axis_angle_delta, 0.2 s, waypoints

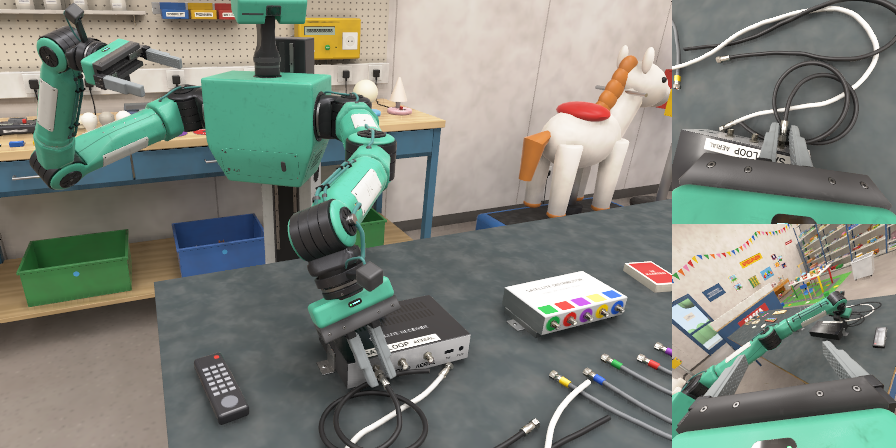R 565 -14 377, 4 98 -19, 95 -10 -31, 110. L 870 475 41, 21 45 -87, 56 -78 -27, 16. Camera 1406 548 492, -89 -23 -40, -25 97 1

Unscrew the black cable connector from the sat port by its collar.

right position: -0.1 0.1 0.0; rotation: -0.21 -0.84 -0.50 0.1
left position: 0.0 0.0 0.0; rotation: -0.90 -0.43 0.07 6.7; gripper: 1.7
